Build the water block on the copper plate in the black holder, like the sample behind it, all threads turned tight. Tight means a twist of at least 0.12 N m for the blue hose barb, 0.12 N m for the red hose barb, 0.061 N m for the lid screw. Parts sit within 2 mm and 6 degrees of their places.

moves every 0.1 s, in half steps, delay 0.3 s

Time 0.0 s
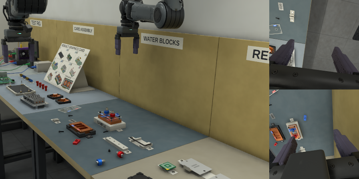C514 R495549619500600500580500560094e534501538 L384554567500600500420500440094e424490486

hold
B500503496
B502511484
B504522469
B506532455
B508540443
B510545435
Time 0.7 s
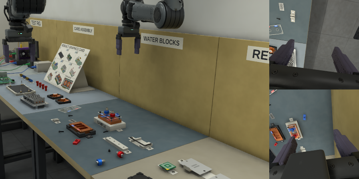C514 R498549617500600500583500556094e533501534 L384554570500600500417500444094e420490487

B511548430
B511549429
B510547432
B509543439
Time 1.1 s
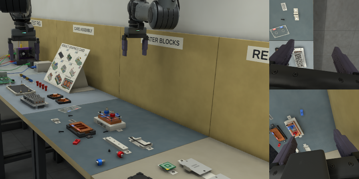C514 R507549607500600500592500539094e525501519 L386554583500600500408500461094e406490495

B507536448
B505527461
B503517475
B501507489
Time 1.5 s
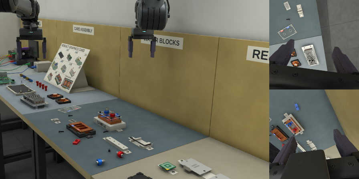C514 R513549596500600500598500521094e515501505 L390554594500600500402500479094e393490504

B501503494
B502505489
B503510479
B504515469
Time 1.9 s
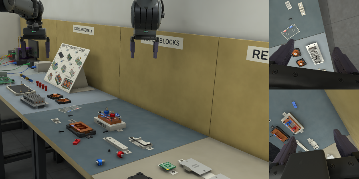C514 R516549593500600500599500516094e512501502 L392554597500600500401500484094e391490507

B506519461
B507523453
B509526446
B510529439
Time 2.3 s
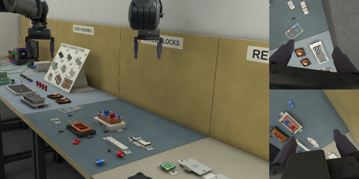C514 R521549587500600500600500508094e509501498 L398554603500600500400500493094e389490514

B511532433
B511534429
B512535425
B513537422
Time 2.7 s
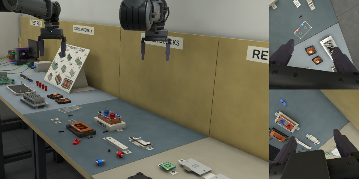C514 R529549576500600500599500489094e502501489 L412554613500600500401500511094e386490527

B514538420
B514538419
B514538420
B514537421
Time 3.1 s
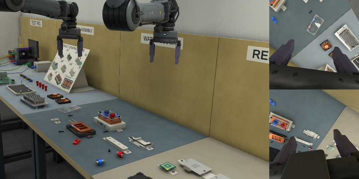C514 R537549558500600500594500466094e490501481 L431554622500600500406500534094e386490545

B513536423
B512535426
B511533431
B511530436
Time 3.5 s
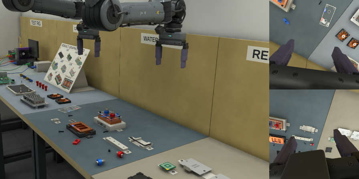C514 R540549539500600500583500445094e476501475 L454554627500600500417500556094e391490562

B510527441
B508524448
B506521456
B505517464
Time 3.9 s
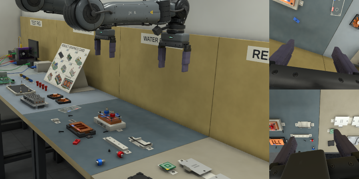C514 R540549523500600500570500429094e464501473 L472554626500600500430500571094e398490575

B504513472
B503509481
B502505490
hold
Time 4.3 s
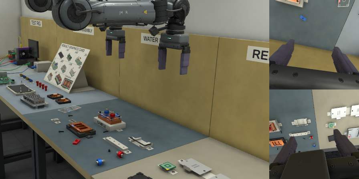C514 R538549514500600500562500421094e457501473 L483554624500600500438500579094e403490582

hold
hold
hold
hold
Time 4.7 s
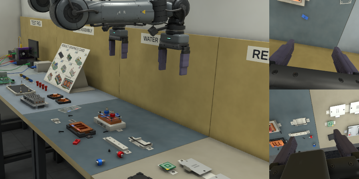C514 R538549512500600500560500420094e456501473 L484554624500600500440500580094e404490583

L489508485500502500460
L475518468500504500460
L459530450500504500460
L448534438500506500500
L442540427500506500500
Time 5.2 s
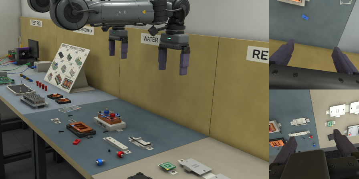C514 R538549513500600500560500420094e456501473 L483555622500600500441500580094e401492581

L440542423500506500469
L438542422499508502500
L437542423499508502500
L437544423500508500500
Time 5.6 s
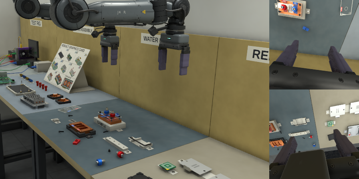C514 R537549512500600500560500420094e456501473 L471563607500600500444500583060e386499572

L438544422500508500500
L440542423500508500500
L443540426500506500500
L449534437500506500500
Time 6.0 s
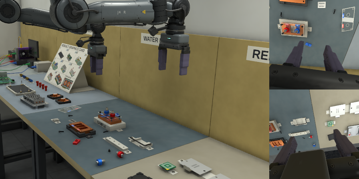C514 R537549512500600500560500420094e456500473 L458572590500600500449500586050e370503565

L459528450
L474518469498504499500
L485512481
L494506492
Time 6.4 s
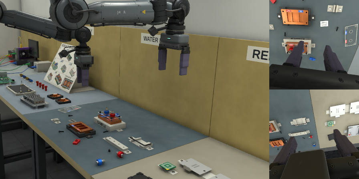C514 R537549512500600500560500420094e456500473 L446580575500600501453500588050e358502562

hold
hold
L500498500
R500504500
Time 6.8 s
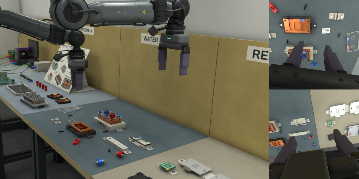C514 R537549512500600500560500420094e456501473 L443582572501600500455500589050e356502561

R500508500e500508500 Le499508502
R500514500e500516500 Le497516503
R500518500e500522500 Le496522502
R500522500e500524500 L500498500e496524502
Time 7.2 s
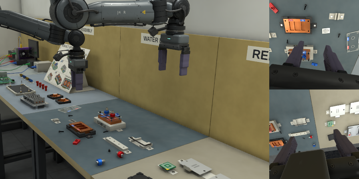C514 R538550512500600500560500420094e456501473 L443582572500600500455500589050e356503561

R500528500e500528500 Le495528503
R500532500e500534500 Le495532503
R500536500e500538500 Le495536503
R500538500e500540500 Le495538503
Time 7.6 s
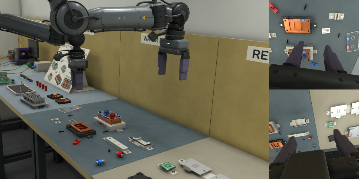C514 R538555512500600500560500420094e456506473 L443582572501600500454500589050e355508561

R500540500e500540500 Le496540505
R500542500e500540500 Le498540506
R500542500e500540500 Le498540506
R500542500e500540500 Le498540506
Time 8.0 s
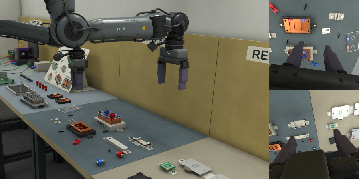C514 R538563513500600500560500420094e456515473 L443582572501600500455500589050e353516562

R500542500e500540500 Le499540504
R500540500e500540500 Le502540504
R500536500e500540500 Le502540504
R500532500e500538500 Le503540505
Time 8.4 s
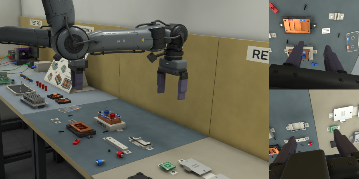C514 R538573512500600500560500420094e456524473 L443582572501600500455500589050e352525563

R500528500e500532500 Le505534504
R500524500e500526500 L500502500e503526503
R500520500e500520500 Le504520501
R500516500e500514500
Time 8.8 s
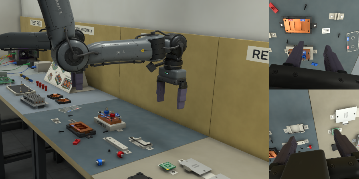C514 R537580512500600500560500420094e456532473 L443582572501600500455500589050e353533564

R500510500e500508500
hold
hold
R496502502500500500460 L500504500500504500468
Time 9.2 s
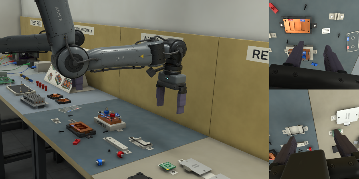C514 R537584512500600500560500420094e456535473 L443582572501600500455500589050e353537564

R476508503500494500460 L495518506500522500500
R451516507500488500460 L488534514502542501500
R420524512500484500500 L483550520500564503500
R400530516500480500460 L482560527500582500500
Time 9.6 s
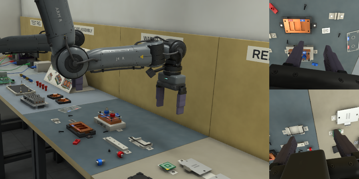C514 R536584513500600500562500421094e454536473 L443583572501600500461500592049e352537564

R392532517500476500460 L479566527500590500500
R389534517500476500464 L478568528500592500500
R398530516500478500500 L481564528500586500500
R413526514502480501500 L482556524500576500500
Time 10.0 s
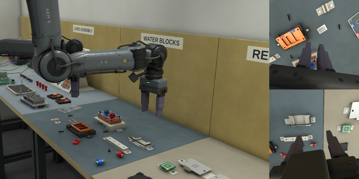C514 R515590516501600500573500431046e440538466 L439596577500600500517500598018e350536560

R437520511500486503500 L487540518500556500500
R461512508499492502500 L494526513500536500500
R485506502500496500500 L500512506500518500500
R497502500
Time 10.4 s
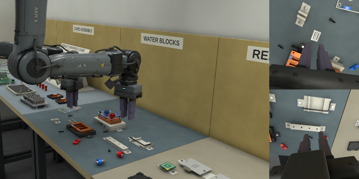C514 R496596519500600500582500443024e430537457 L434608582499600500567501574018e350536562

hold
hold
R478506504500494500500 L502522501
R452514506500490500500 L502544501
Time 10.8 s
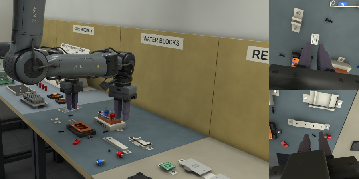C514 R494597519500600500583500444024e429537456 L434610583499600500573501568018e350536564

R428522509500486500500 L499552502
R414524513500480500500 L500548500
R413526514500480500500 L502538501500500497500
R420524512500482500500 L502528501500500497482
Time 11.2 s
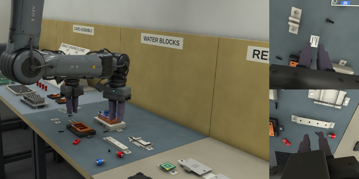C514 R485599521500600500587500450024e427536451 L435617583499600500573501568018e351536568

R441518509502488501500 L500514500
R463510505502492501500
R482506503 L500500500
hold
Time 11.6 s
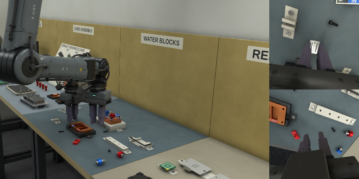C514 R468604523500600500592500462024e428534443 L435624583500600500573500568013e352536570

hold
hold
hold
hold
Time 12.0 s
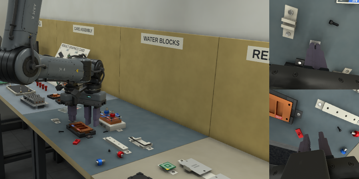C514 R466605523500600500593500463024e428534442 L435624583500600500573500568002e352536570

R510494480 L500482500500492500500
R521490458 L500462497498482499500
R530486436 L506454484498460496500
R538484424 L512454474497440495500
R539484422 L523462456495426493500
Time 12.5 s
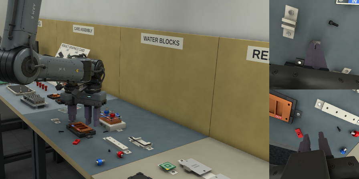C514 R467604521500600500593500463024e425533441 L435621584501600500570500571002e351536567

R535486430 L530476441494420495500
R525488447 L535486430492420493500
R516492466 L536492425492422493500
R507496483 L536496425490424494500
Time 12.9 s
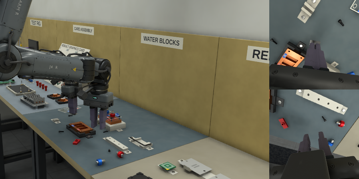C514 R475601505500600501593500463024e412530440 L438612576505600498529500596002e350536559

L534498431488426495500
L526506446490436496500
L518514465493450496500
L507516483494468498500
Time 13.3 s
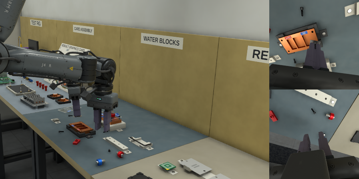C514 R478599498500600500593500463024e409529442 L446610560512599496471507595002e353536553

L502514494497484500500
L499516502
L500514503
L500508500
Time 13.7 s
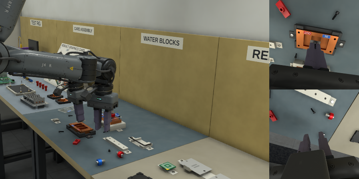C514 R478599498500600500593500463024e409529441 L450613553515599495442513580002e355536547

hold
hold
hold
L500502500
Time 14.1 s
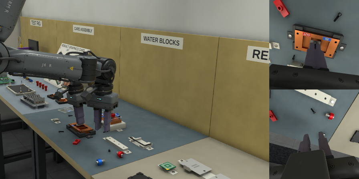C514 R478599498500600500593500463024e409529441 L450615553515599495441513580002e356536547

L500506500
L500508500
L499510502
L499508502
L497506500
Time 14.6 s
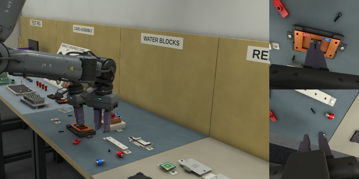C514 R478599498500600500593500463024e409529441 L450616553515599495441513580002e356536547

L497504500502500507500
L498504499504500514500
L500504500507500517500
L500506500507500517500
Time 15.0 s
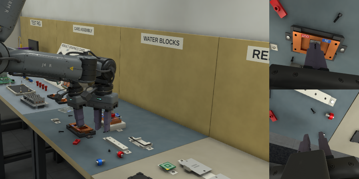C514 R478599498500600500593500463024e409529441 L449618553513599496441511580002e357536547

L500508500504500514500
L503508500502500507500
L503506500
L500504500
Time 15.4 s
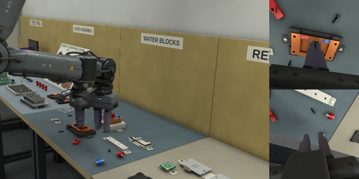C514 R478599498500600500593500463024e409529441 L449619553501600500440501580002e364537553

L500502500
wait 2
L500502500500500500510
L500502500500500500506
R492502509500498500500 L500496500
R479508524 L500484500
R461514541500496500500 L495466506
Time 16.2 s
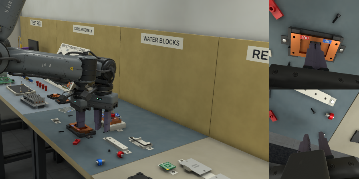C514 R478599498500600500593500463024e409529441 L449620553500600500440500580002e365537553

R444520557500492500500 L485448517
R432524568500492500500 L464448535
R428528573500492500500 L443460556
R429526571502492501500 L427474571
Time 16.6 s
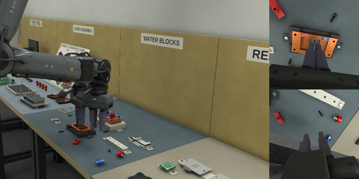C514 R470602507500600500594500467024e417529436 L448613555500600500440500580005e362537557

R437522562502492501500 L420480576
R451516547500494500500 L420484576
R469510532500496500500 L421484577
R484506518 L424484577
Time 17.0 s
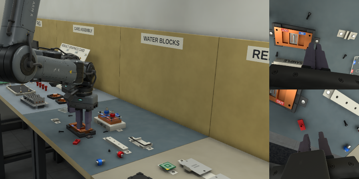C514 R455608521500600500596500472024e430532436 L433606569500600500440500580005e346536559

L423484576
R497500500 L429484568
L440486559
L455490545
